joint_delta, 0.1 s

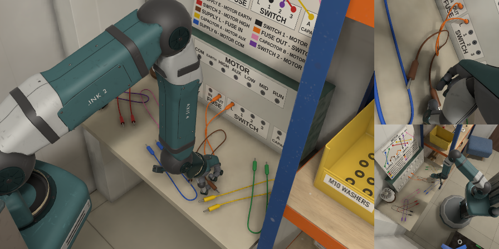R joints 36 64 118 -43 -28, 436 -280 802, -8 -30 -95, 97 -25 0, 12, tips 18 28 106, 18 66 107, 7 43 74. Torso joints 759. Base. Camera -258 -393 1717, 69 19 -70, 27 -96 1

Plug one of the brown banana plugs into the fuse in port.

R501505497499500501t500500500i500500500m500500500 B500500500
